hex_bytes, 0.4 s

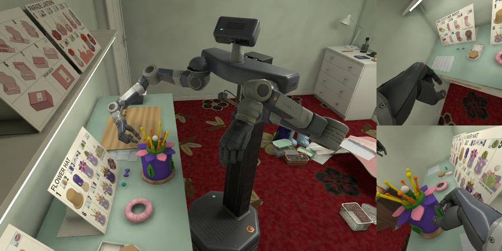R -270 752 1077, 83 50 -26, -30 0 -96, 9, tips 15 30 124, 15 64 126, 6 44 74, -9 40 66, -22 40 59. L 125 510 612, 0 100 0, 62 0 79, 6, tips 15 -31 124, 16 -62 125, 6 -43 74, -10 -40 66, -21 -39 59. Base. Camera 1730, 0 53 85, 100 0 0

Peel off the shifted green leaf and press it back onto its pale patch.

4C1A5C9FC8187F47FBE7D8008008008008008008008008008008008008008008007FA7FD802800800800ED0800800800800800800800800800800800800800800800800800800
